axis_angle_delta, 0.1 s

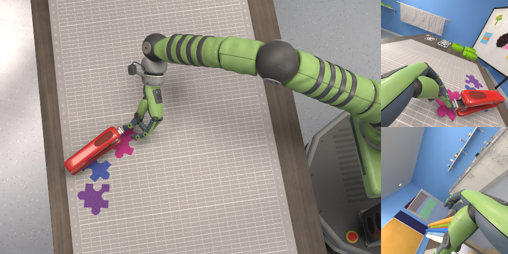R 512 -24 305, 2 100 -1, 100 -2 5, 118, tips 15 -28 141, 23 110 144, 6 110 144. L 143 932 41, -35 65 -67, 88 48 0, 5, tips 16 -26 146, 15 -59 144, 6 -33 82. Camera -386 889 1775, 28 -7 -96, -15 -99 3

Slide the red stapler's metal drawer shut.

right position: 0.0 0.0 0.0; rotation: 0.74 -0.67 0.01 0.1
left position: -0.8 1.4 0.0; rotation: 0.88 0.15 -0.46 0.2; gripper: 0.5; thumb: -0.3 0.8 -0.2; index: 0.0 0.1 0.0; middle: 0.0 0.0 0.1
